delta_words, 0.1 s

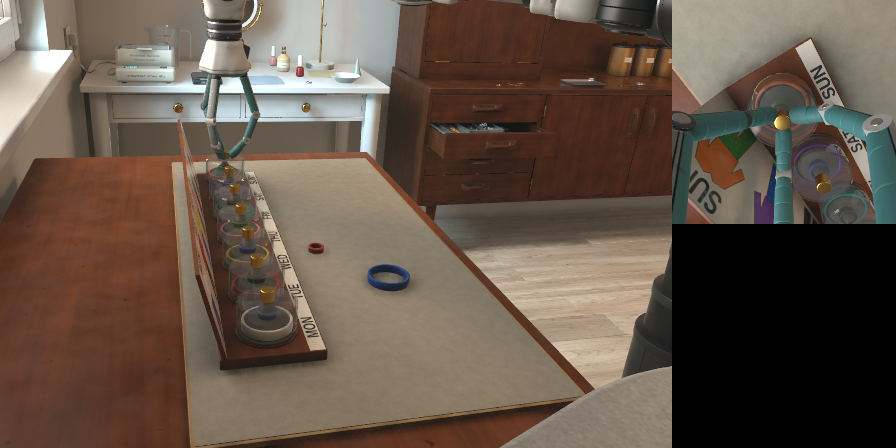R -183 360 1135, 0 100 0, 70 0 -72, 11, tips 0 -13 198, 10 6 198, -9 5 198. Base. Camera 438, 2 40 92, 100 -6 0

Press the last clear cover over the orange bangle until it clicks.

R down 8 close 11t500509497i487492495m513493494 B500500500
